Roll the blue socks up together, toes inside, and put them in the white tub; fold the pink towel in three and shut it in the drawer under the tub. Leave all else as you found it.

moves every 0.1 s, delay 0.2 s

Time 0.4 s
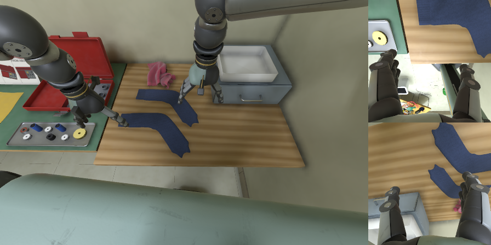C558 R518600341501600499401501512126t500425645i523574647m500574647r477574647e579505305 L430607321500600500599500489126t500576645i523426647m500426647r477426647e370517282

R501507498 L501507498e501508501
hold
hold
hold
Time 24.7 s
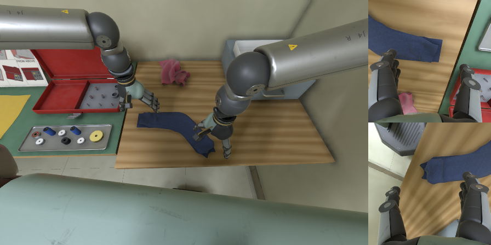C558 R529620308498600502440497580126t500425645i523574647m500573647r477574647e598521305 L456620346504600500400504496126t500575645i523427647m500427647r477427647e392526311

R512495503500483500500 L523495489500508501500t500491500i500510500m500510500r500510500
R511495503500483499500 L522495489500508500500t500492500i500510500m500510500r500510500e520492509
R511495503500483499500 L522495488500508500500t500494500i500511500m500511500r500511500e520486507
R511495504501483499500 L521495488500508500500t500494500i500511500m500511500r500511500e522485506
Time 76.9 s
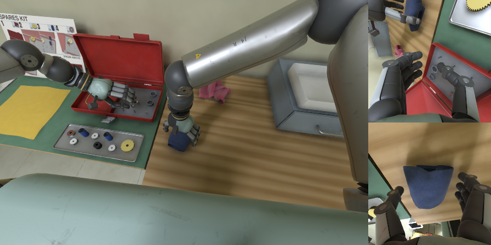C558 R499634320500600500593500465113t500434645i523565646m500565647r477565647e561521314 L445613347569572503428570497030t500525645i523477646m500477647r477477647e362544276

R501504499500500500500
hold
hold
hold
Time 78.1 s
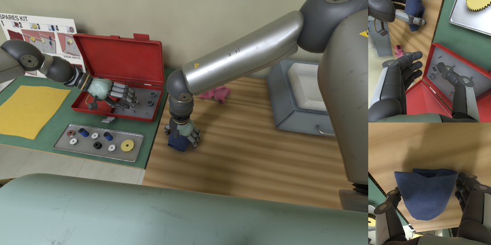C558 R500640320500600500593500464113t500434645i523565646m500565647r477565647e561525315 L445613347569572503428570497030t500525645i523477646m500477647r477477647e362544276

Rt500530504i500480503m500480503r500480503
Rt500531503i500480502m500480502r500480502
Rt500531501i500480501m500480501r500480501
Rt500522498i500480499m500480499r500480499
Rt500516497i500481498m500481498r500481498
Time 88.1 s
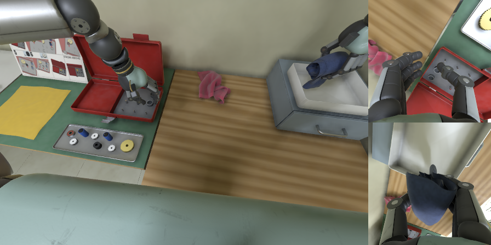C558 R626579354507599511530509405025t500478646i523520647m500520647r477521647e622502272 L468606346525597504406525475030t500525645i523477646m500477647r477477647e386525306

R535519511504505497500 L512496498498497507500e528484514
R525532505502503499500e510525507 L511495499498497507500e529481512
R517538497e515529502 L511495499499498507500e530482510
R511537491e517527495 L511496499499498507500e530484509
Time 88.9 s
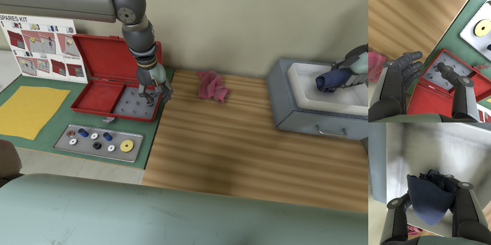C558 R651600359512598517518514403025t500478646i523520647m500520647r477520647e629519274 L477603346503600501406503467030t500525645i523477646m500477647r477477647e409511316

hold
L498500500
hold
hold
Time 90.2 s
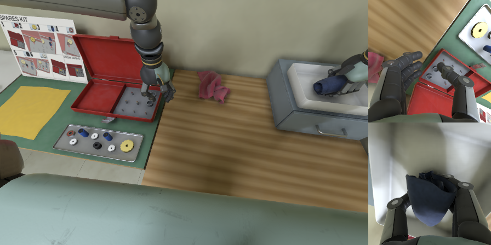C558 R651604357512598517518515403025t500478646i523520647m500520647r477520647e632522272 L479602345500600500406500465030t500525645i523477646m500477647r477477647e413509317

hold
Rt500479499i500513500m500513500r500513500
Rt500472500i500518502m500519502r500519502
Rt500472500i500518502m500519502r500519502
Rt500479499i500518500m500518500r500519500
Ri500515499m500516499r500520500
Ri500514498m500514498r500520499
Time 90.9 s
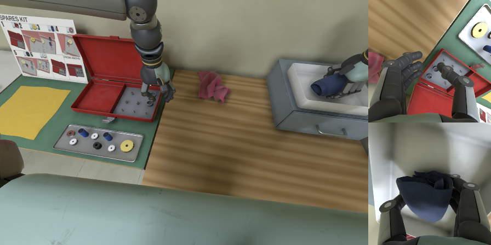C558 R651604357512598517518515403068t500453646i523537649m500538649r477535648e632522272 L479602345500600500406500465030t500525645i523477646m500477647r477477647e413509317

Ri500510498r500520498
Rt500499500r500520497
Rr500518496
Ri500501500r500515496
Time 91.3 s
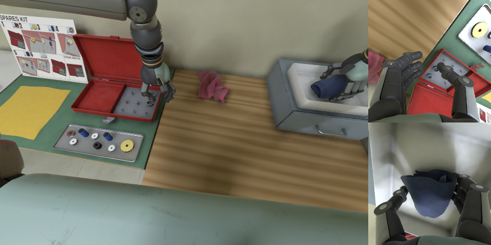C558 R651603357512598517518515403091t500445645i523551647m500553647r477551648e632521272 L479602345500600500406500465030t500525645i523477646m500477647r477477647e413509317

Rr500506498
Rr500496500
hold
hold
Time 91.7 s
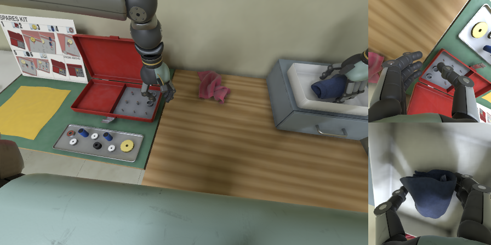C558 R651604357512598517518514403092t500445645i523554647m500554647r477567644e631522272 L479602345500600500406500465030t500525645i523477646m500477647r477477647e413509317

hold
hold
R497479498
R495458497
R492451496r500499500
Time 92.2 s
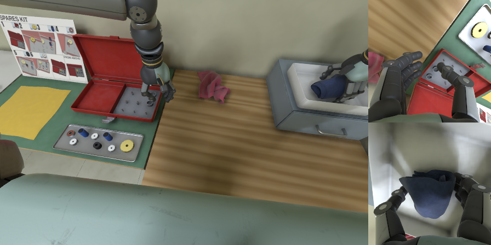C558 R651604356512598517518514403093t500444645i523554647m500554647r477564644e631522272 L479602345500600500406500465030t500525645i523477646m500477647r477477647e413509317

R489456496500501500500
R481466496499505501500
R473479496499511502500
R463491495498516503500e490489506
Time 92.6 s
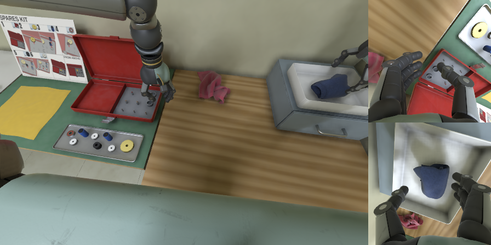C558 R647584355512598517517515403093t500444645i523554647m500554647r477562644e628513271 L479602345500600500406500465030t500525645i523477646m500477647r477477647e413509317

R456500494498519504500e488488508
R451503494498520504500e488490509
R450504494498521504500e487490510
R451505494498521504500e484486510
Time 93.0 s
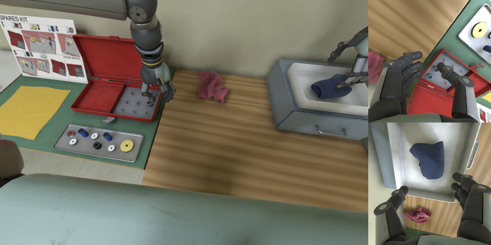C558 R633581354511599513495513401093t500444645i523554647m500554647r477562644e626509272 L479602345500600500406500465030t500525645i523477646m500477647r477477647e413509317

R451506494498520505500e483486510
R451505494498520505500e485492512
R451505494498521505500e485493513
R451506494498521505500e486495513
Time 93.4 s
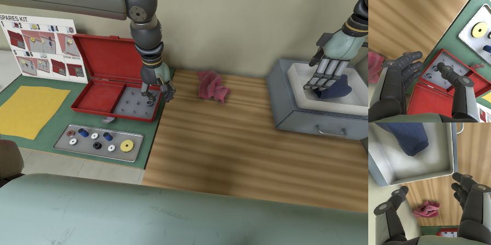C558 R610584351508600506461509408093t500444645i523554647m500554647r477562644e619503276 L479602345500600500406500465030t500525645i523477646m500477647r477477647e413509317

R452505494499521504500e488500514
R451505494498521504500e486499514
R455505495498519505500e484496512
R472503496499512503500
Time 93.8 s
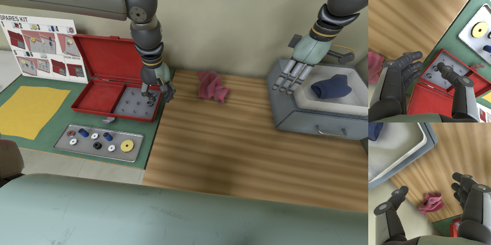C558 R591586350504600502437504423093t500444645i523554647m500554647r477562644e615502280 L479602345500600500406500465030t500525645i523477646m500477647r477477647e413509317

R491500497
hold
R501499499
hold
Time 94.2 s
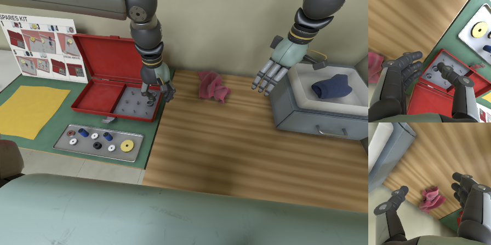C558 R579587348501600500423501436093t500444645i523554647m500554647r477562644e611500283 L479602345500600500406500465030t500525645i523477646m500477647r477477647e414509317

hold
hold
R499499500
hold
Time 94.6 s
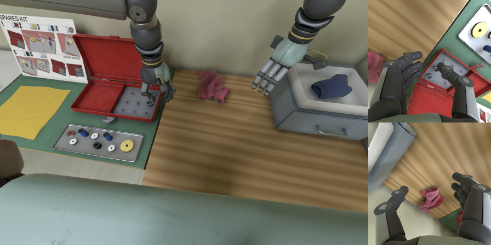C558 R579587348500600500423500436093t500444645i523554647m500554647r477562644e611500283 L479602345500600500406500465030t500525645i523477646m500477647r477477647e413509317

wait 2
Rt500499500i500503500m500501500r500502500
Rt500494501i500515499m500506501r500513499
Rt500487501i500530494m500513501r500525494
Rt500483500i500538487m500516500r500533488
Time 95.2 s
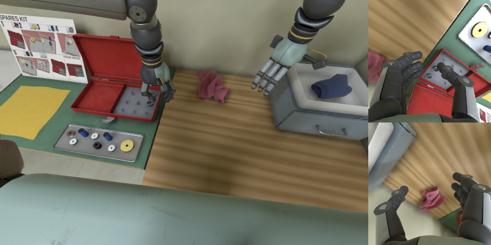C558 R578587349500600500423500436094t500444645i523556647m500555647r477563644e611500283 L479602345500600500406500465030t500525645i523477646m500477647r477477647e413509317

Rt500489500m500513499r500528486
Rt500492499i500517490
Ri500509493
Rt500497499i500507495r500503498
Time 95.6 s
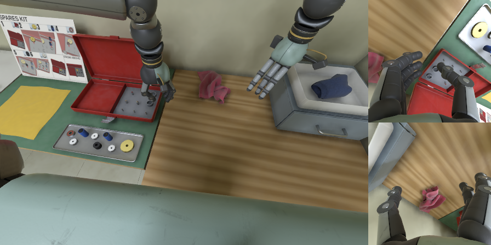C558 R578587349500600500424500436126t500428646i523594636m500573647r477598633e611500283 L479602345500600500406500465030t500525645i523477646m500477647r477477647e413509317

hold
Lt500502501i500496502m500498501r500496501
Lt500514504i500480504m500486503r500483503
Lt500529505i500456501m500468504r500455501
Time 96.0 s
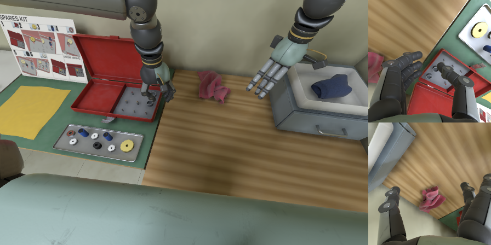C558 R578587349500600500423500436126t500425645i523603629m500574647r477603629e611500283 L479602345500600500406500465031t500525645i523476647m500476647r477477647e413509317

Lt500542501i500435487m500457500r500433487
Lt500539496i500442480m500463496r500440480
hold
Lt500515495
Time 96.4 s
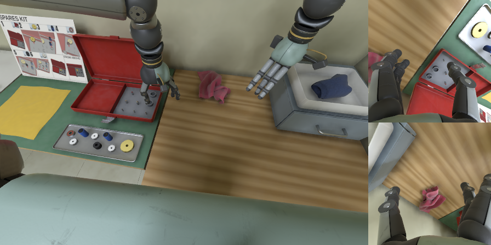C558 R578587349500600500423500436126t500425645i523603629m500574647r477603629e611500283 L479602345500600500406500465097t500556650i523423645m500441651r477423645e413509317

Li500494495r500494495
Lt500503499
R498502500500502500500t500504500m500496500
R494507503500505500500t500507500m500493500
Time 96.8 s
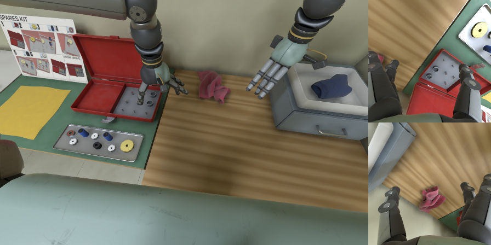C558 R578587349500600500423500436126t500425645i523603629m500574647r477603629e611500283 L479602345500600500406500465126t500575645i523398630m500427646r477398630e413509317

R491511506500507500500t500510500m500490500
R490512507500508500500t500510500m500490500
R490512506500508500500t500509500m500490500
R491511506501508500500t500508500m500490500
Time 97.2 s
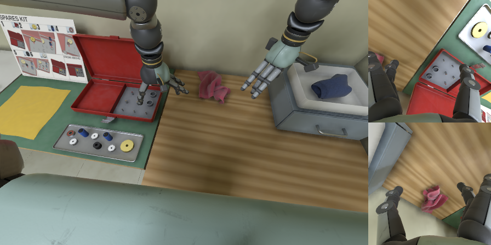C558 R575592351500600500418500443111t500435645i523603629m500563647r477603629e609503287 L479602345500600500406500465126t500575645i523398629m500426646r477398630e413509317

R491511506501508500500t500506500m500489500
R491511506500507500500t500506500m500489500
R490511506500507501500t500506500m500489500
R490511506500508501500t500507499m500489500
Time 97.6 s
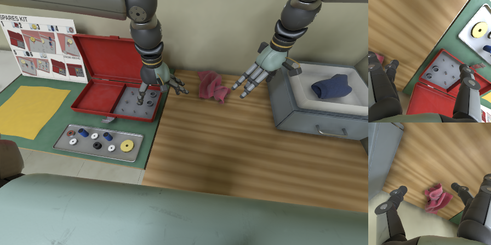C558 R572597355501600500412500453090t500443646i523603629m500550647r477603629e606506291 L479602345500600500406500465126t500575645i523398629m500426646r477398630e413509317

R491511506500508500500t500508499m500488500
R491511506501508500500t500509500m500488500
R491511506501508500500t500509500m500488500
R491511506500507500500t500509500m500489500
